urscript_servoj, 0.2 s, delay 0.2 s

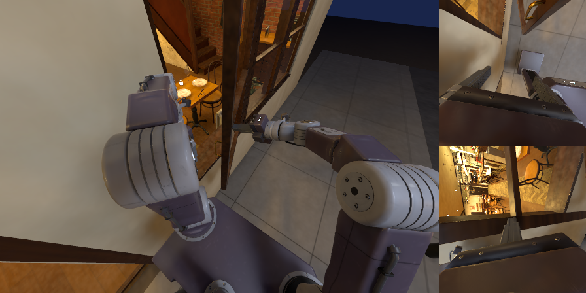R joints -30 29 94 82 51 -40, 407 246 1381, 2 90 -43, 29 -42 -86, 0. L joints 51 -13 119 0 74 -55, 197 355 1357, 0 0 -100, -6 -100 0, 110. Torso joints 901. Camera 3 44 1809, 51 36 -78, 58 -82 0
servoj([-0.5260, 0.5007, 1.6463, 1.4289, 0.8928, -0.7037]) # right
rq_move(255) # right
servoj([0.8902, -0.2327, 2.0823, 0.0007, 1.2960, -0.9543]) # left
rq_move(0) # left
set_torso([0.901])

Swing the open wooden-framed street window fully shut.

servoj([-0.7335, 0.6127, 1.5312, 1.6280, 0.7542, -0.7752]) # right
servoj([0.8947, -0.2305, 2.0811, 0.0023, 1.2959, -0.9591]) # left
